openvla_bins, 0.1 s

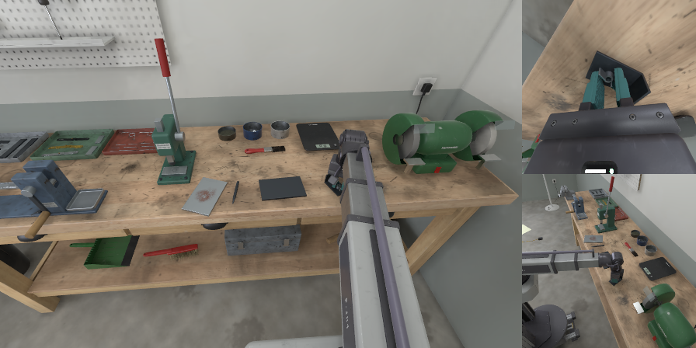R 283 34 846, 0 74 67, -90 -29 33, 20. Base. Camera 626, 0 -73 -68

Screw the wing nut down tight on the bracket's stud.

128 128 128 128 131 130 49 128 128 128
